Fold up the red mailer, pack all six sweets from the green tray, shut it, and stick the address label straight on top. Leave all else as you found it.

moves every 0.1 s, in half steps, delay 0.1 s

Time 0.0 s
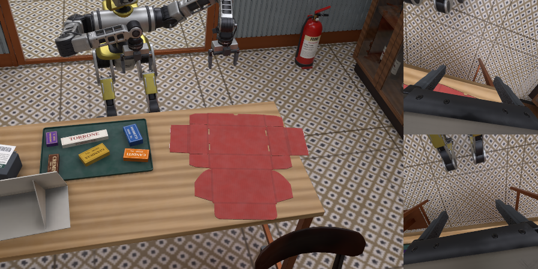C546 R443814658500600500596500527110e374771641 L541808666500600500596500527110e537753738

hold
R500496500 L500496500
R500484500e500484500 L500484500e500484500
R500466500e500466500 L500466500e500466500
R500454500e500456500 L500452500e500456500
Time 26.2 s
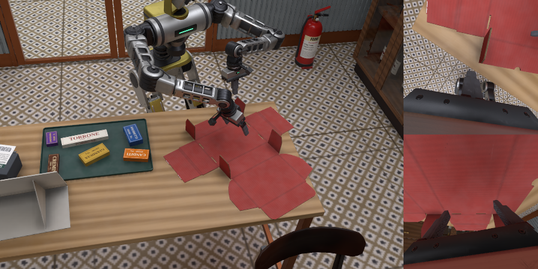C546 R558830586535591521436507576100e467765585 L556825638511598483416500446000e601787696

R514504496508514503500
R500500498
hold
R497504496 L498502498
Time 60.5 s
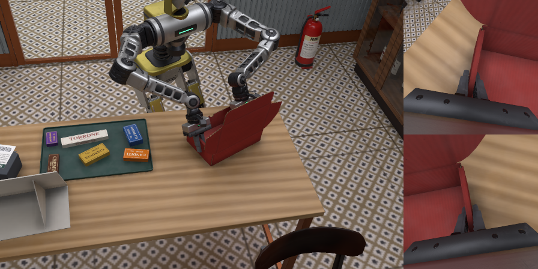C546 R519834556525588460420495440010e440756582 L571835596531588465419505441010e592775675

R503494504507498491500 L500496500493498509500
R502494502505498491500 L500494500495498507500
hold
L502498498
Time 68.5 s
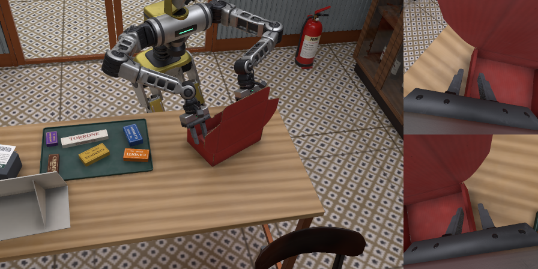C546 R517816553529588463420501440033e433749584 L574816596527588462419500441033e595767678

R393496454502502502500 L568462571500498502500
R384504480507506505540 L567464563497496506500
R385508516511510507540 L547472544493486525500
R389512546515514508540 L525480523488474546467e518508560
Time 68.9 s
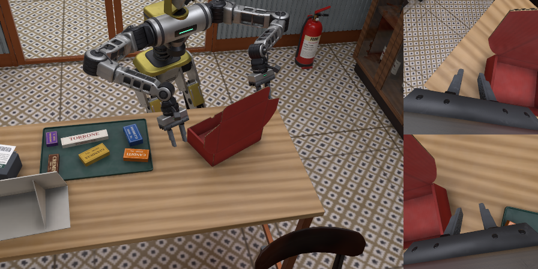C546 R493814546526590465418501442054e414753589 L588808610524589461421495439033e604764695

R391512562518514512515 L516480512486468557500
R392512567516514512500 L513478508484466557500
R393512569516514512500 L513476506484466557500
R393510569518514512500 L513472504486468557500
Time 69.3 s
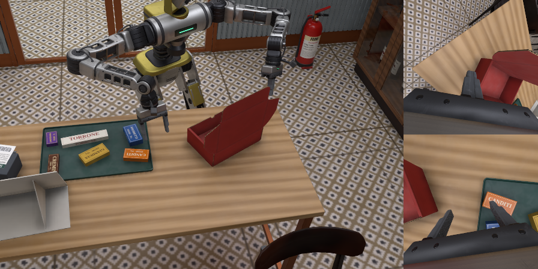C546 R470817560517595474413502451084e395760599 L591803613497588453447459426000e607766707

R395510569518516512500 L514468502486468557500
R402510564516514510500 L514468500483466555500
R437506541511508507500 L514468500483466555500e502514542
R478504515 L516466502484468557500e501510538
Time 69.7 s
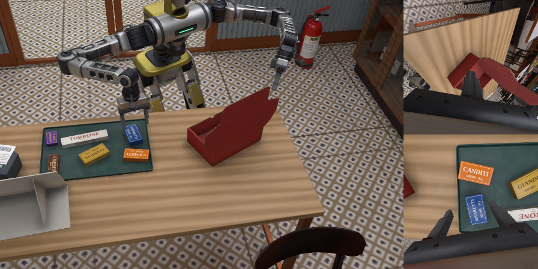C546 R448818574509598483408501460084e381773614 L594796613475576440489436424000e608770715

L520466501484468557500
L518468500485470553500
L510478501490482532500
L504494499497494510500
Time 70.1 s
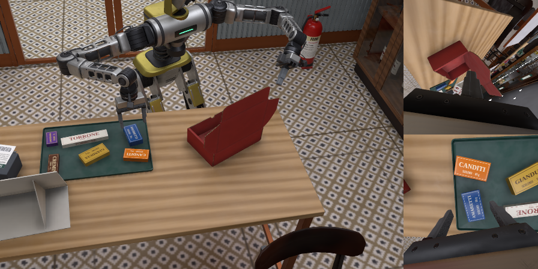C546 R448818575508599485408501460084e380775616 L598789613464556426532433433000e608773723

L500500500
L498502500500500500500
hold
L500500500
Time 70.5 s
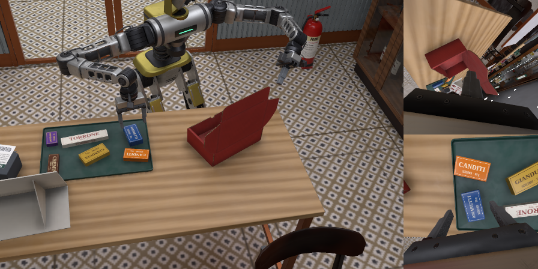C546 R448819575507599485408501460084e380775616 L598788613464555425534433434000e608774724

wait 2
R495530505498500500495
R493562507
R493576507
R496570503500500500495
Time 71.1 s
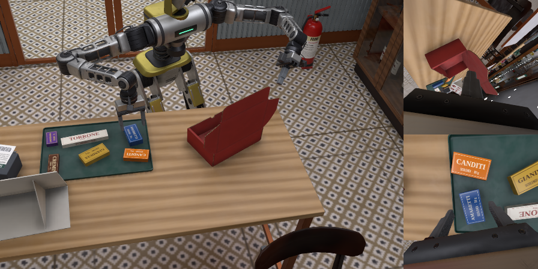C546 R447825576507598484408500460079e379776618 L598788613464555425534433434000e608774724

R498554502
R500536502500500500495
R500518500
R500506500498500500495e502492498
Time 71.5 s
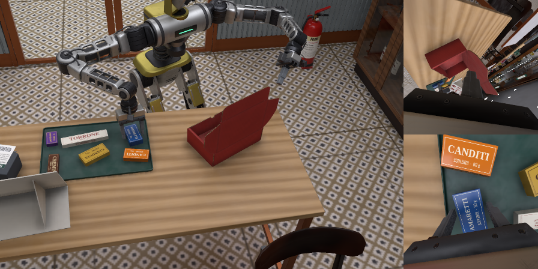C546 R446837576507598484408500460069e379775618 L598788613464555425534433434000e608774724

R500500500
R500500500500500500495
hold
R500500500500500500495
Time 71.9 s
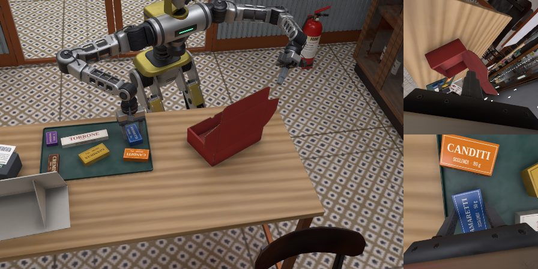C546 R446838576507598483408500460059e379774618 L598788613464555425534433434000e608773724

hold
R500490500500500500495
R502448500
R507406495500500500495
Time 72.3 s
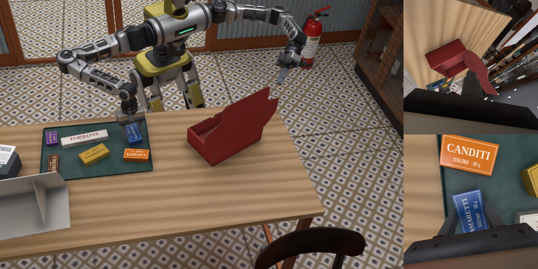C546 R446837576507598484408500460057e379774618 L598788613464555425534433434000e608774724

R529398480500496500500
R555418460502492500500
R579450441502488502500
R591476431500486500500
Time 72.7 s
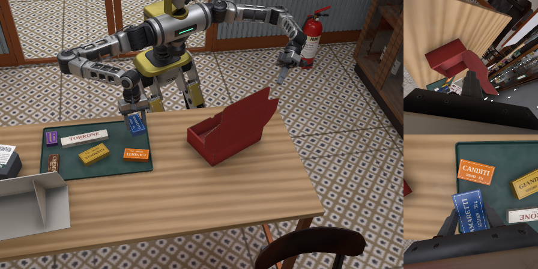C546 R452818571508598484409500458057e383770611 L598788613464555425534433434000e608774724

R597490428498484500500e587444425
R599492428498484498500
R599490426498486498500
R600492432498486498500
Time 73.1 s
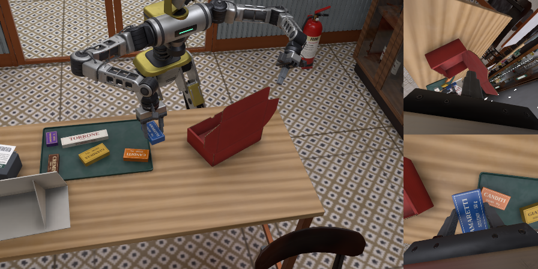C546 R473814556509599485415500448057e402758594 L598788613464555425534433434000e608774724

R606494449498486500500
R614496474498488500500
R613500513
R607502544500498498500e583488488
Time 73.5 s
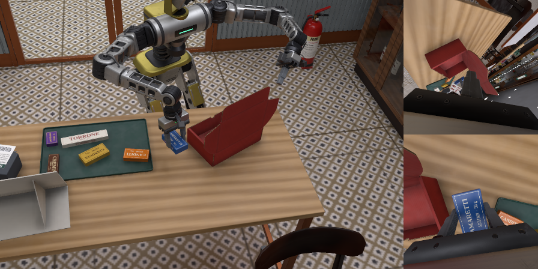C546 R496813545510599486420499440057e426754584 L598788613464555425534433434000e608774724

R603504560e578486495
R600506567e581490499
R598506569e583490505
R592504564e582492509
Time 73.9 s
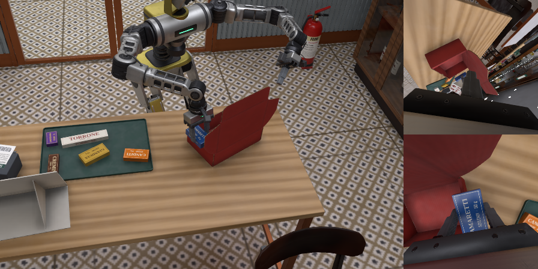C546 R519814557510599486421500439057e444751583 L598788613464555425534433434000e608774724

R556502541e553498507
R520502515e516502502
R500500500
hold
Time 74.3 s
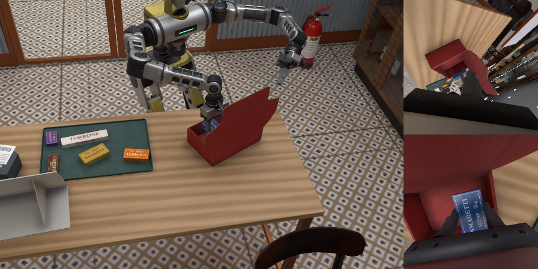C546 R532815566510598486421500439057e455750584 L598788613464555425534433434000e608774724

hold
hold
R498538498
R498578500
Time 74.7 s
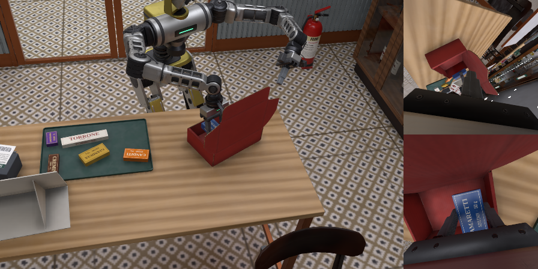C546 R532815566511598486421500439057e455750584 L598788613464555425534433434000e608773724

R498598500
R500588500
R500564500
R500538500500500500514
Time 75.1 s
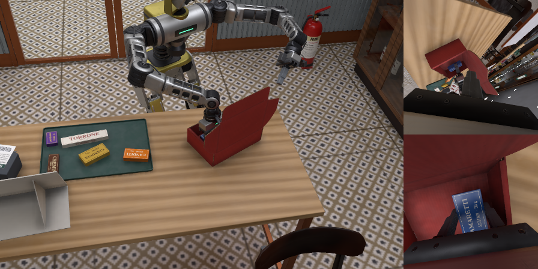C546 R531835566510599486421500439057e457759583 L598788613464555425534433434000e608773724

R500516500500500500511
hold
hold
R500496500
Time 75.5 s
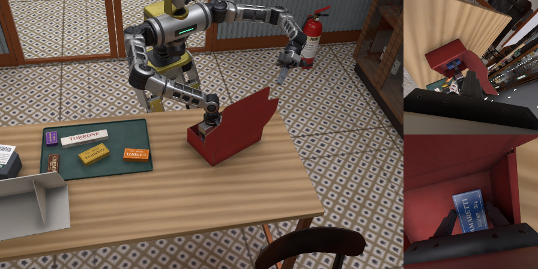C546 R531838566511599486421500439068e458762582 L598788613464555425534433434000e608773724

R500480500
R500456500
R498420500
R491394493
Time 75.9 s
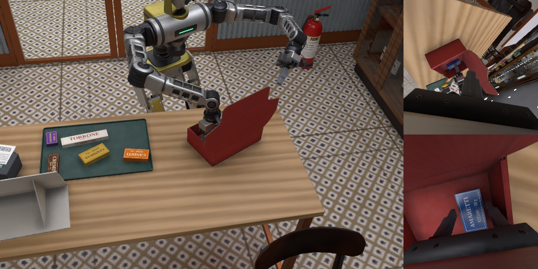C546 R531831566511599486421500439068e457760582 L598788613464555425534433434000e608773724

R464406473
R432438449e435474499
R410470434e423488499
R401490429
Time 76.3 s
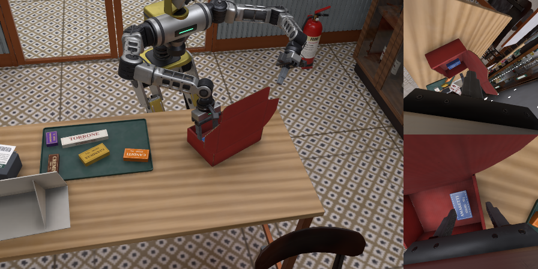C546 R521814558511598486421500439068e448752583 L598788613464555425534433434000e608773724

R394502434
R389502443
R382502466498504500500
R377504489498508500500
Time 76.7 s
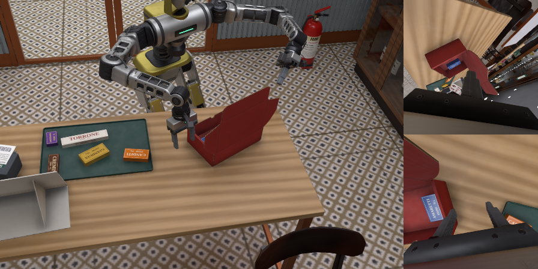C546 R498814545511598486421500439068e429753584 L598788613464555425534433434000e608774724

R376504507498510500500
R377504517498510500503
R376504523498510500500
R376506523500510500500
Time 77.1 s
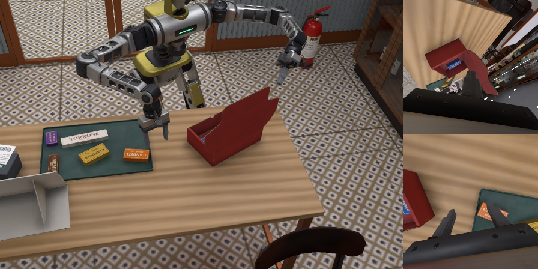C546 R471814547510598484416500445071e406758592 L598788613463555425534433434000e608774724

R376504523500510500500
R376504523498510500500
R378504523498512500500
R378504521500512500500e445556582
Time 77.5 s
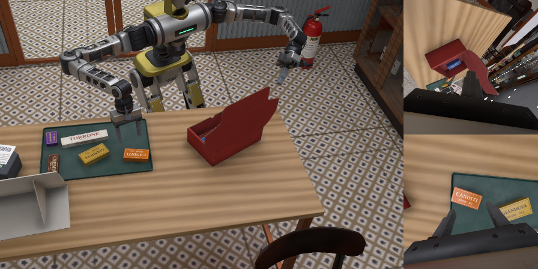C546 R447815552510598482413500451071e386768608 L598788613463555425534433434000e608774724

R376504521500510500500
R376506523500510500500
R376506523498510500500
R376504521498510500500e482538571
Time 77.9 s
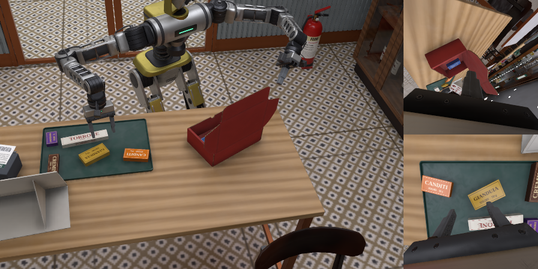C546 R417816558509598480409500459071e376779626 L598788613463555425534433434000e608774724

R376504521500510500500e488534562
R376504521500510500500e492524556
R376504521498510500500e493516549
R376504521498510500500e496512541
